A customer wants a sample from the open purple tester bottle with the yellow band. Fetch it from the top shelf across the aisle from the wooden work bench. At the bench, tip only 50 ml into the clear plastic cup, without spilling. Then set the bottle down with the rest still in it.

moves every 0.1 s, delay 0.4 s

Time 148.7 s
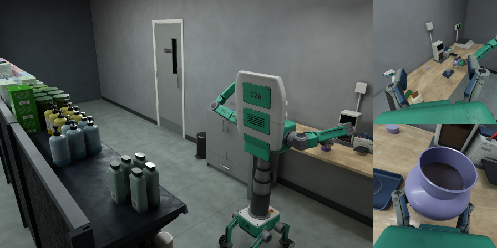C521 R821768819564550558567500426084e793696716 L684645889599514490491493401116e575701892

hold
hold
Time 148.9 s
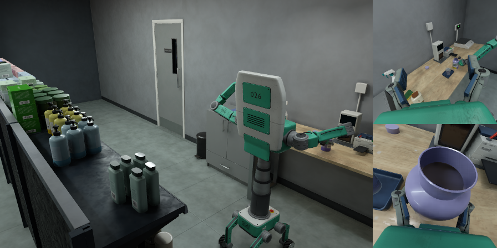C521 R821769819564550558567500426084e793696716 L684645889599514490491493401116e575701892

R499499499
hold
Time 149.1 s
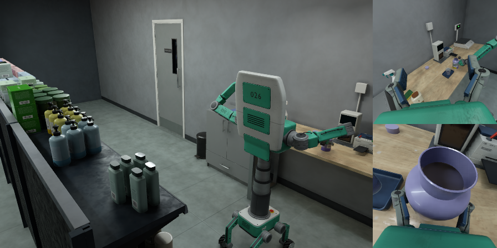C521 R821769819564550558567500426103e793696716 L684645889599514490491493401116e575701892

R499498498
R495496494
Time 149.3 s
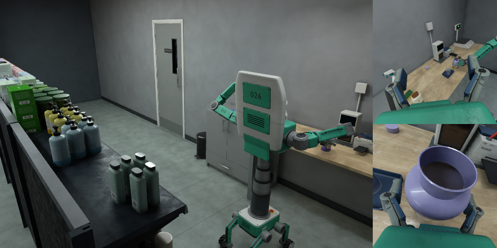C521 R821769819564550558567500426116e793696716 L684645889599514490491493401116e575701892

R489493488
R482490482
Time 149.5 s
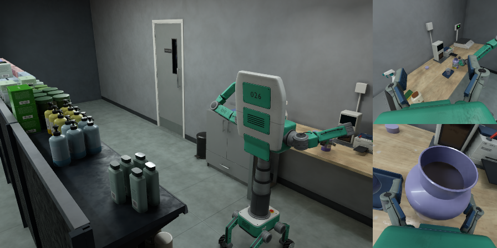C521 R821769819564550558567500426116e793696716 L684645889599514490491493401116e575701892

R476486478
R472480474
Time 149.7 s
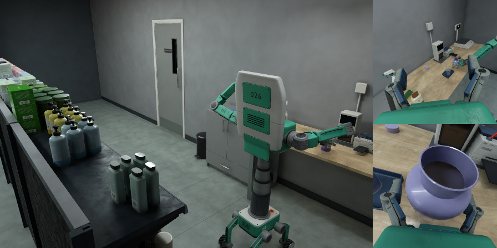C521 R820768819564550558567500426116e793696715 L684645889599514490491493401116e575701892

R471474473
R474469475
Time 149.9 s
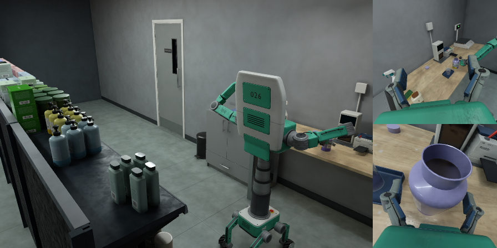C521 R817767815564550558567500426116e793694712 L684645889599514490491493401116e575701892

R479469480
R484473485
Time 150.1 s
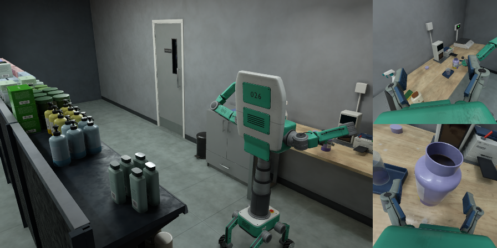C521 R811763810564550558567500426116e793692708 L684645889599514490491493401116e575701892

R489478489
R494487494
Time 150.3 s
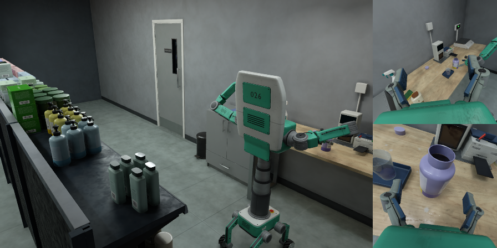C521 R805757805564550558567500426116e793687703 L684645889599513490491493401116e575701892

R498495497
hold
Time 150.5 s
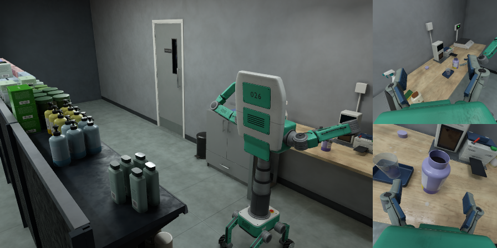C521 R802752802564550558567500426116e792684700 L684645889599513490491493401116e575701892

hold
hold
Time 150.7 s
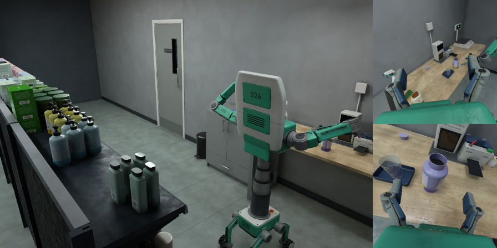C521 R801749801564550558567500426116e792681699 L684645889599513490491493401116e575701892

hold
hold
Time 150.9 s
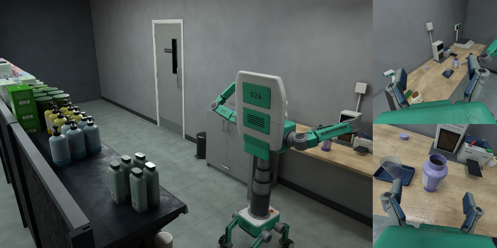C521 R800749801564550558567500426116e792681699 L684645889599514490491493401116e575701892

hold
hold
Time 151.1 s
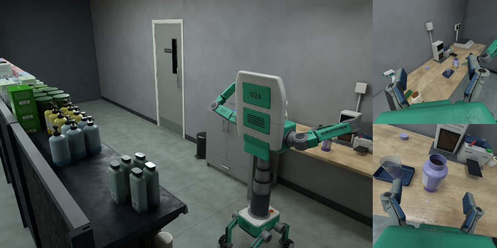C521 R800749801564550558567500426116e791681699 L684645889599514490491493401116e575701892

hold
hold
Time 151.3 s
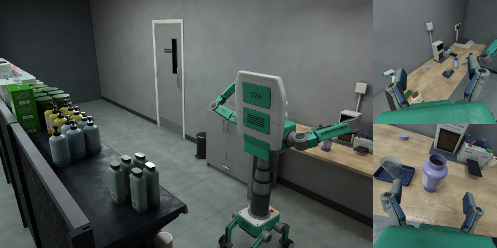C521 R800749801564550558567500426116e791681699 L684645889599514490491493401116e575701892

hold
hold
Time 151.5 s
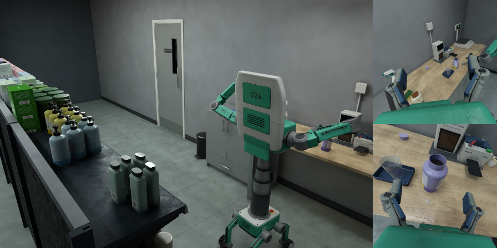C521 R801749801564550558567500426116e791681699 L684645889599514490491493401116e575701892

hold
hold
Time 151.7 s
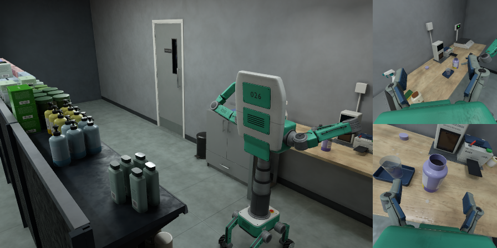C521 R801749801564550558567500426116e792681699 L684645889599514490491493401116e575701892

hold
hold
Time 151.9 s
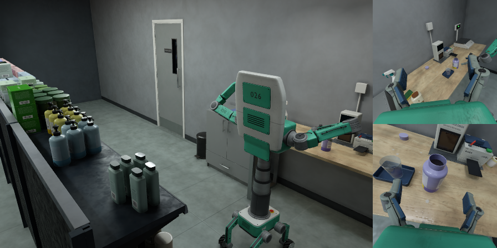C521 R801749801564550558567500426116e792681699 L684645889599514490491493401116e575701892

hold
hold
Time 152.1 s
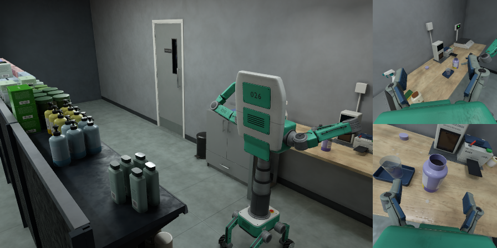C521 R801749801564550558567500426116e792681699 L684645889599514490491493401116e575701892

hold
hold
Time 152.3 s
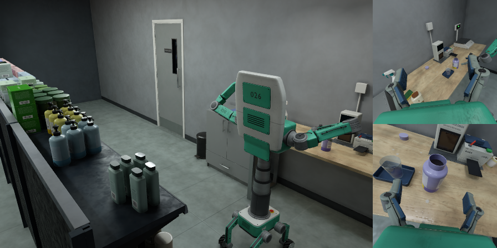C521 R801749801564550558567500426116e792681699 L684645889599514490491493401116e575701892

done
